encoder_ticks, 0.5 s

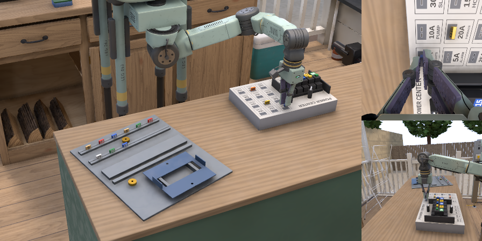R joints -82 105 77 89 75 102 80, 655 309 949, 0 0 -100, -100 0 0, 4. Torso joints 587. Base. Camera 2031 -745 2005, -75 34 -56, 41 91 2
1109,3247,2927,3066,2896,3213,2957,4,587,0,0,2048

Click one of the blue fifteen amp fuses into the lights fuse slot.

1106,3231,2941,3080,2910,3197,2953,0,587,0,0,2048
